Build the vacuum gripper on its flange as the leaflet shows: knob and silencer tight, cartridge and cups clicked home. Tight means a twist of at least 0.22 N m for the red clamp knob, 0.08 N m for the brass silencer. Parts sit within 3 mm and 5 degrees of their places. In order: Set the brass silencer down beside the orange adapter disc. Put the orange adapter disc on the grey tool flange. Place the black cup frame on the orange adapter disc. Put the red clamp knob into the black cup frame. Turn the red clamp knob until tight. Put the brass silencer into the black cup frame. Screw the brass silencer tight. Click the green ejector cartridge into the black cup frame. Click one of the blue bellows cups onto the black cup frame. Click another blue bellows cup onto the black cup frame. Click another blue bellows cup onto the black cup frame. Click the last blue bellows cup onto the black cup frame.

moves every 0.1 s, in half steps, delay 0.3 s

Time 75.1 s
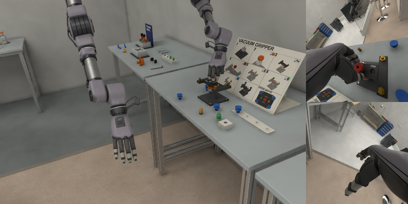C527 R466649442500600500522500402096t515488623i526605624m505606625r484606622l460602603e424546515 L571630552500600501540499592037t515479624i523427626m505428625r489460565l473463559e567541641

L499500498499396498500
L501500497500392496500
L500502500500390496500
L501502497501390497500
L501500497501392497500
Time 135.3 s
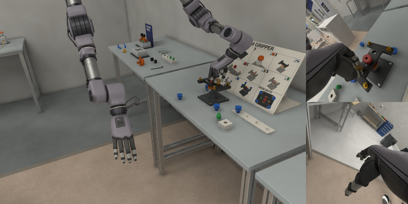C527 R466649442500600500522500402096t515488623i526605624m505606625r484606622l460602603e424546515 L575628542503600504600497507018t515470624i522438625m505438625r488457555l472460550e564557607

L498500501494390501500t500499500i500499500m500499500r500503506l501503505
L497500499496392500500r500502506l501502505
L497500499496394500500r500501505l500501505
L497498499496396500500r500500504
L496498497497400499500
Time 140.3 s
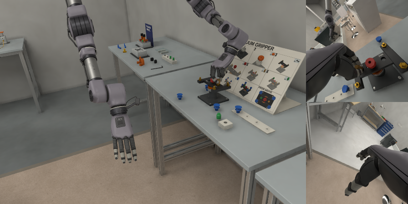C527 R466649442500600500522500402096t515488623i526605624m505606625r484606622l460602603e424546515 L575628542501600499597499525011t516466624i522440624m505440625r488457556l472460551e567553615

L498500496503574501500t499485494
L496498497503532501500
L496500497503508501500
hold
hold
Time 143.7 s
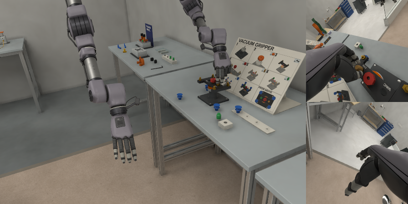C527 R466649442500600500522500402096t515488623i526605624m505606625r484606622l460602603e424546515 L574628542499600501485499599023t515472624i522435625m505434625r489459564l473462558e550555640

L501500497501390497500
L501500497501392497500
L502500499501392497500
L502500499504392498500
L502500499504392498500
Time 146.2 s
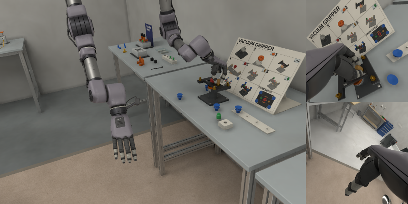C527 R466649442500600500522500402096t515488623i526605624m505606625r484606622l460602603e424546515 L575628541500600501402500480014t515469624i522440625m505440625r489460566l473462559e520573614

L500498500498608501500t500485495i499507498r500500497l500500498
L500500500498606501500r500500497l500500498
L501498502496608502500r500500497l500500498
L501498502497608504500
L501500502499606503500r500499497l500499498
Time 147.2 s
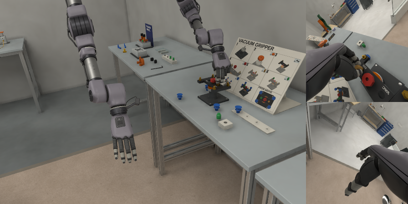C527 R466649442500600500522500402096t515488623i526605624m505606625r484606622l460602603e424546515 L574629542501600500510500599011t516467624i522441625m505441625r488459557l473462553e561549638

L503498501502606504500
L503498501502608504500
L502500499501610502500
L502500499503608501500
L502498499503608501500
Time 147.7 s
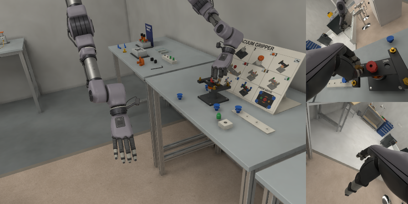C527 R466649442500600500522500402096t515488623i526605624m505606625r484606622l460602603e424546515 L574629542501600500580499560011t516467624i522440625m505441625r488458556l472461551e569548624

L502498499504604500500t499486495m500509496r500499500l500499500
L502498499504574500500
L500498500504534500500
L500498500
Lt499490497i500504499m500507497
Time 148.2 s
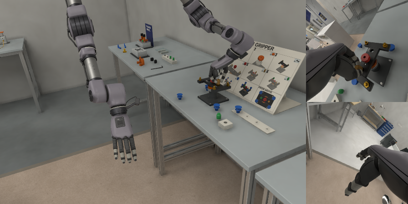C527 R466649442500600500522500402096t515488623i526605624m505606625r484606622l460602603e424546515 L575629542500600499593500463011t515467624i522440625m505441625r488457556l472460551e558561596

Lt500492498i500503499m500506498
L500498500500496500500t500497499i500501500m500502499
L502500499500492500500t500499500i500500499m500500499
L502500499500486500500t500500499i500499500m500499500
L500500500500478500500t500501500
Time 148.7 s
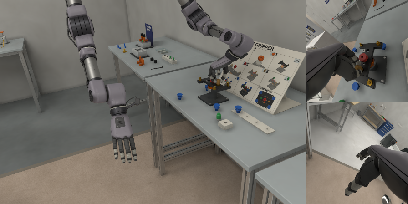C527 R466649442500600500522500402096t515488623i526605624m505606625r484606622l460602603e424546515 L575629542500600500590500456012t515468624i522440625m505441625r488457556l472460551e557562595

L500500500500456500500i500499500m500499500
L500500500500432500500t500502500i500498500m500498500
L501500502500412500500t500502500i500497500
L499500503498398501500t500501500
L498498501498392501500m500499500
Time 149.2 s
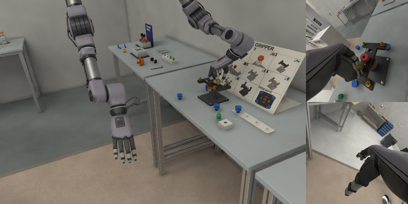C527 R465649442500600500522500402096t515488623i526605624m505606625r484606622l460602603e424546515 L575629542500600500598500479016t515469624i522438625m505439625r488457556l472460551e562559602

L498498501498392501500t500501500i500499500m500497500r500502504l500501504
L497500499498392501500r500503506l501502505
L496502502497394499500i500499500r500503507l501502506
L496500500497394499500r500501506l500501504
L496498500496402500500l500501503
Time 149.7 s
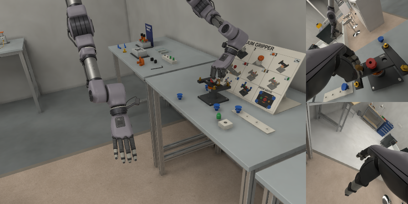C527 R466649442500600500522500402096t515488623i526605624m505606625r484606622l460602603e424546515 L575628542501600501582499557020t515471624i522436625m505436625r488458557l472460552e569549622

L496498497496400500500l500500502
L497500499496400497500t500501501r500500501
L496502497498396496500
L499502498499396498500
L501502497501392497500
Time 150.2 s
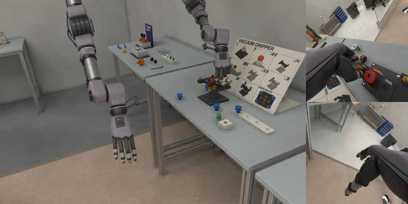C527 R466649442500600500522500402096t515488623i526605624m505606625r484606622l460602603e424546515 L575628542499600500497500600022t515472624i522435625m505434625r489460565l473462559e553553640

L501500497501392497500
L499500498501392497500
L500500500501392497500
L502500499501390497500
L501500497502394499500
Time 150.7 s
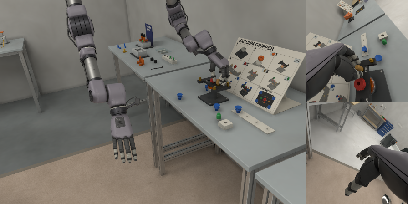C527 R465649442500600500522500402096t515488623i526605624m505606625r484606622l460602603e424546515 L574628541499600500419499558023t515472625i522435625m505434625r489460566l473462559e528567631

L501498497504392498500
L500498500504392498500
L500498500502392499500
L501500502503392501500
L502498499504416500500
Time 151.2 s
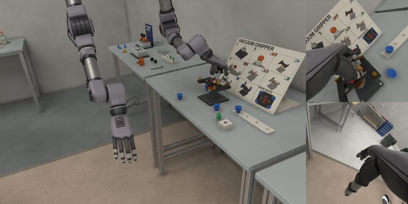C527 R466649442500600500522500402096t515488623i526605624m505606625r484606622l460602603e424546515 L575629541500600499406500467023t515472625i522435625m505434625r489460566l473462559e520574607

L502498499504454500500
hold
hold
hold
L499498498500504500500t500495500i500502501m500504500
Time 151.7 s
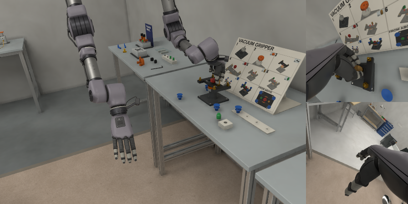C527 R466649442500600500522500402096t515488623i526605624m505606625r484606622l460602603e424546515 L575629541500600500447500415023t515472625i522435625m505434625r489460566l473462559e526573593

L500500500500508500500t500494500i500504501m500505500
L498500501500516500500t500494500i500505500m500505500
L500500500500528500500t500498499i500502499m500501499
L498500501500550500500t501493498i500503499m500502499r500500499
L498502501500572500500t501488496i500505498m500505497r500500497l500500498
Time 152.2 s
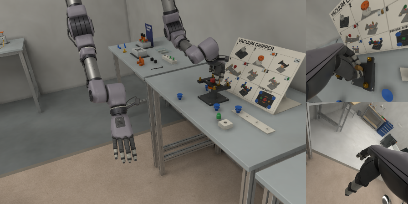C527 R466649442500600500522500402096t515488623i526605624m505606625r484606622l460602603e424546515 L575628541500600500444500417018t515469625i522436626m505437625r489460566l473462559e525573593

L499502503500590500500t501483494i499508497m500508496
L499500503500602500500m500507497r500500497l500500497
L499500503499608498500r500500497
L499500503497608499500l500500498
L501498502498606501500r500500497l500500498
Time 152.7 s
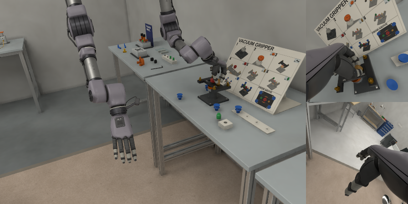C527 R465649442500600500522500402096t515488623i526605624m505606625r484606622l460602603e424546515 L575629541500600501412500453012t516466624i522440625m505439624r489460563l473462558e520574604

L501498502498606501500r500499497l500500498
L501498502498608501500
L501498502498610501500t500485495r500499498l500499498
L501498502498606501500
L502498504498608501500
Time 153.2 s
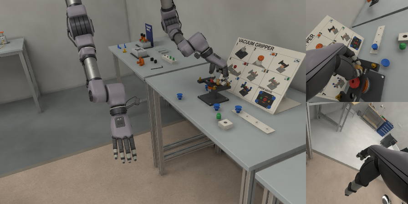C527 R465649442500600500522500402096t515488623i526605624m505606625r484606622l460602603e424546515 L574629541500600501415500553011t515466624i522440624m505439624r488460558l473462554e529566633

L503498501498604501500r500499499l500499498
L503498501498602501500
L503500501499604503500
L504500500501604502500
L503498501501604502500
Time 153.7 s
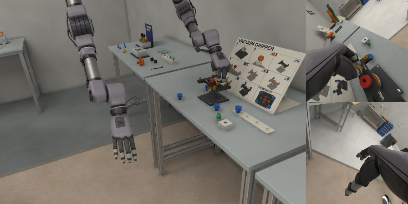C527 R466649442500600500522500402096t515488623i526605624m505606625r484606622l460602603e424546515 L574629542501600500492500600011t515466624i522440624m505439625r488458557l472461552e555552640

L503498501501604502500
L502498499502608504500
L502498499502606504500
L501498497501608502500
L501498497501608502500
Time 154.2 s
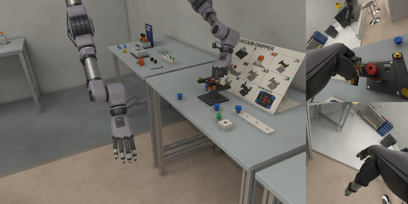C527 R466649442500600500522500402096t515488623i526605624m505606625r484606622l460602603e424546515 L574629542502600500574499567011t515465624i522440624m505439625r488458556l472460551e569548624

L501498497503608501500
L499498498503604501500
L499496498503574501500
hold
L497498499
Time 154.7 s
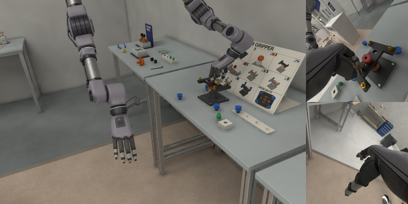C527 R466649442500600500522500402096t515488623i526605624m505606625r484606622l460602603e424546515 L575629542500600499598500478011t515466624i522440624m505439625r488458556l472460551e560560599

L497498499502502499500
hold
hold
L497498499500496500500t499487496m500506498r500499499l500499500
L497498499500492500500t500495498i500503499m500503499r500499500
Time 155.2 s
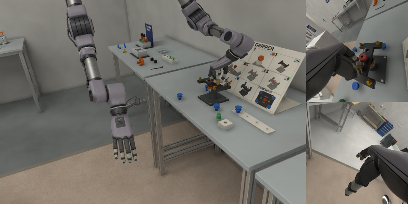C527 R466649442500600500522500402096t515488623i526605624m505606625r484606622l460602603e424546515 L575629542500600499590500456011t515466624i522440624m505439625r488458556l472460551e557562595

L497498499501484502500t500501500i500499500m500499500r500501500l500501500
L499498498501472502500r500501501l500501500
L500498500500450500500i500499500m500499500
L499500503499428498500t500500499i500499500m500499500
L499500503500406500500t500501500i500498500m500497500
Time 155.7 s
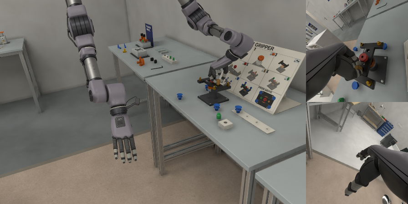C527 R466649442500600500522500402096t515488623i526605624m505606625r484606622l460602603e424546515 L575629542500600500593500464014t515468624i522440624m505439625r488458556l472460551e559561597

L498500501498392501500t500502500i500497500
L500498500498386501500i500498500
L498500501498388501500t500502500m500499500r500501503l500501503
L498500501498388501500t500502500i500499500r500501505l500501504
L497500499497392499500m500499500r500501505l500501506
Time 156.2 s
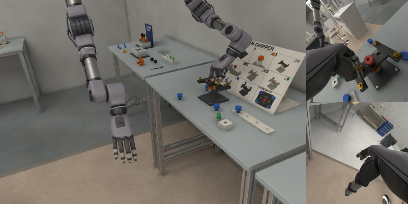C527 R466649442500600500522500402096t515488623i526605624m505606625r484606622l460602603e424546515 L575629542501600501596499528018t515469624i522437625m505436625r488458557l472461551e567554614

L497500499497398499500r500501506l500501505
L496500497496398500500i500499501l500501504
L496498497496398497500
L497498499496394497500r500500501
L499500498499390498500r500500501l500500501
